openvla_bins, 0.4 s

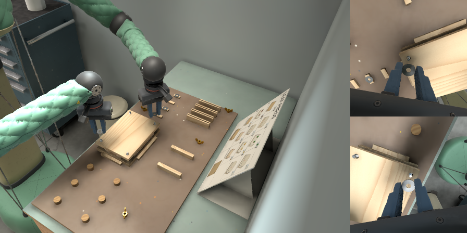R -281 49 1037, -3 72 69, -100 2 -6, 22. L -83 -15 1116, -3 73 68, -90 27 -34, 23. Base. Camera 888, 3 -72 -69

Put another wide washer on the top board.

127 128 129 127 126 128 39 128 128 128 128 128 128 40 128 128 128
